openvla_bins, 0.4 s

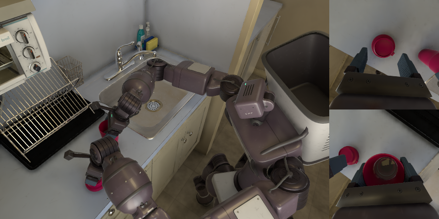R -233 87 926, -58 63 51, -17 -71 68, 74. L -254 228 827, -38 60 71, 16 -71 68, 77. Camera 1764, 6 -69 -72

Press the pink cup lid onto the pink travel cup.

128 128 128 128 127 127 191 114 149 153 128 129 128 197
